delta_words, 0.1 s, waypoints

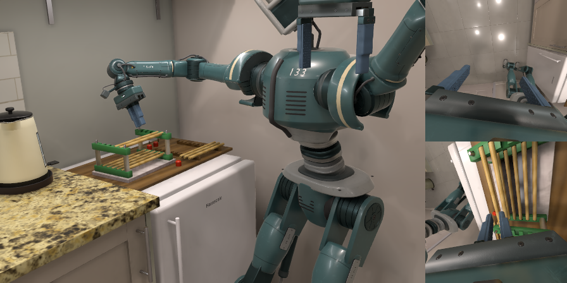R -272 354 1555, 36 90 -24, -75 43 51, 15. L 191 81 740, 0 100 0, -56 0 83, 110. Base. Camera 535, -1 27 96, 100 4 0

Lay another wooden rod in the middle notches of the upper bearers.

R right 58 down 3 away 48 tipaway 1 cw 1 tipleft 2 L right 1 up 1 away 1 B500500500
